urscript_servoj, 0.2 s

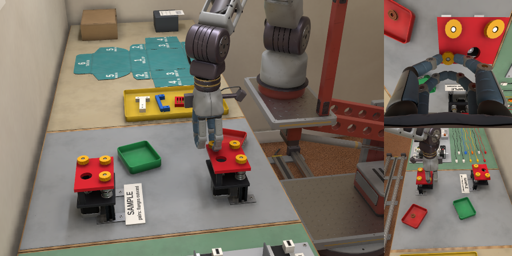R joints -52 31 96 0 53 -39, 654 456 916, -1 -1 -100, -2 100 -1, 18, tips 19 -16 145, 18 17 145, -18 4 140, -18 -5 141. Torso joints 342. Camera 839 1392 1502, -14 -86 -50, -99 16 0
servoj([-0.9155, 0.5448, 1.6788, 0.0016, 0.9269, -0.6809])
rq_move(220)
set_thumb([0.019, -0.016, 0.145])
set_index([0.018, 0.017, 0.145])
set_middle([-0.018, 0.004, 0.140])
set_ring([-0.018, -0.005, 0.141])
set_torso([0.342])

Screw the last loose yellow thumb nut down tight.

servoj([-0.9091, 0.5326, 1.6977, 0.0056, 0.9192, -0.3321])
rq_move(249)
set_thumb([0.018, 0.026, 0.114])
set_index([0.018, -0.038, 0.097])
set_middle([-0.018, -0.038, 0.102])
set_ring([-0.018, 0.037, 0.101])
